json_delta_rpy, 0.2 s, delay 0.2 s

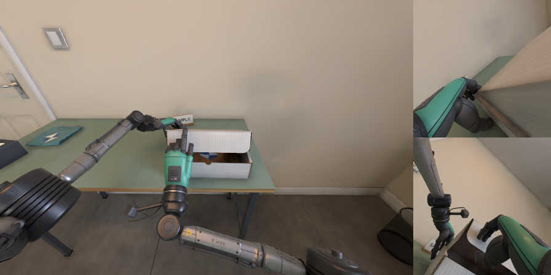R 564 93 137, 96 -2 -27, 27 1 96, 25, tips 13 22 124, 21 60 125, 4 63 127, -15 129 112, -27 69 109. L 780 140 54, 19 -34 -92, -83 45 -33, 55, tips 15 -12 125, 21 -82 126, 4 -81 126, -13 -82 121, -28 -84 109. Base. Head 0 22. Camera 185 0 442, 83 0 -56, 0 -100 0

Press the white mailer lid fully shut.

{"right": {"position": {"x": -0.5, "y": 0.0, "z": 0.5}, "rotation": {"roll": 0.5, "pitch": 5.5, "yaw": 0.0}}, "left": {"grip": 0.55}}
